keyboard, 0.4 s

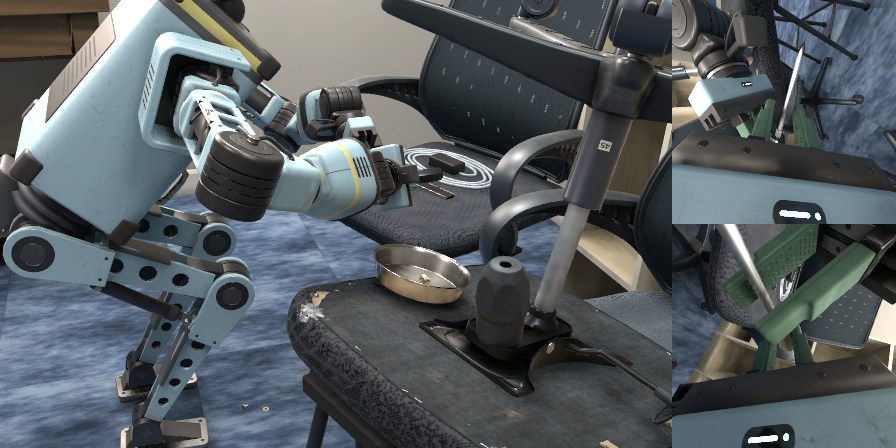R 145 550 1308, 41 36 84, -18 -87 46, 22. L 76 554 1283, 29 49 -82, -16 87 47, 26. Camera 1227, 1 44 90, 100 -1 0

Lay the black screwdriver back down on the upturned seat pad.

R> d1 r1 s3 x22 L> a6 r11 w17
